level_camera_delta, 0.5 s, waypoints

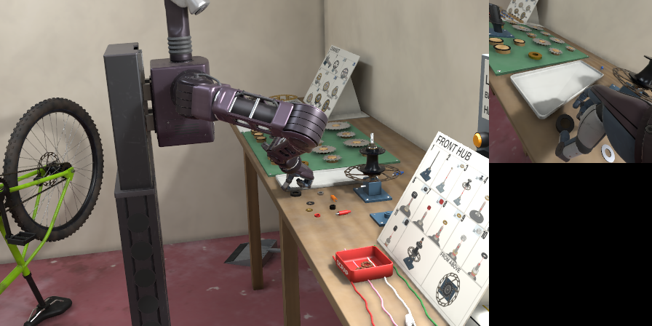R 113 652 1767, -19 93 32, 86 0 51, 29, tips 13 11 90, 13 68 92, 5 37 62, -8 34 56, -18 33 50. Base. Camera 673, -2 30 95, 100 6 0

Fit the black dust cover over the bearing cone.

R499512501500500500499t500500500i500500500m500500500r500500500l500500500 B500500500
